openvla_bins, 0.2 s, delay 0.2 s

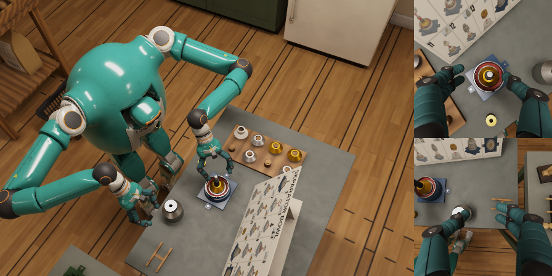R -189 255 1279, 50 63 60, -43 78 -46, 46, tips 0 -32 145, 12 31 146, -12 31 147. L 42 130 1415, 32 84 44, -92 39 -7, 67, tips 0 43 146, 12 -41 147, -12 -42 147. Base. Camera 1397, -7 -54 -84

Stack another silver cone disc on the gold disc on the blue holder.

128 128 128 128 128 128 93 128 128 128 128 128 128 128 128 128 153 109 147 130 128 128 138 128 128 128 128 128 128 128 128 128 128 128 128
